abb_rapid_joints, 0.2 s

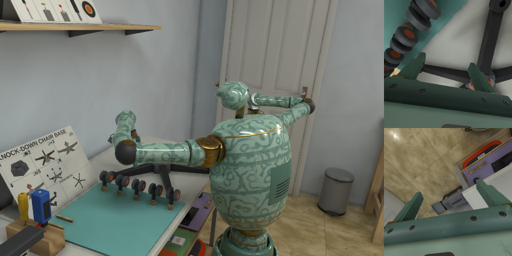R joints 61 113 -37 133 141 -105 61, 328 -428 161, 0 -1 -100, 0 100 -1, 110. L joints 114 67 -90 107 147 -118 -43, 475 324 139, -12 -16 -98, 83 -55 -1, 88. Torso joints 189. Base. Camera -636 1159 791, 64 -70 -32, -72 -69 7
T_ROB_R: MoveAbsJ [60.7,112.9,-36.7,133.3,141.4,-104.8,60.5], vmax, fine, tool0;
T_ROB_R: g_MoveTo 110.0;
T_ROB_L: MoveAbsJ [114.3,67.5,-90.2,106.9,146.8,-117.7,-43.0], vmax, fine, tool0;
T_ROB_L: g_MoveTo 87.9;
Set_torso [189.2];
Set_base [0.0,0.0,0.0];

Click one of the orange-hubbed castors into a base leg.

T_ROB_L: MoveAbsJ [115.7,73.7,-90.8,107.6,145.9,-115.3,-31.8], vmax, fine, tool0;
Set_base [-0.1,0.1,0.0];
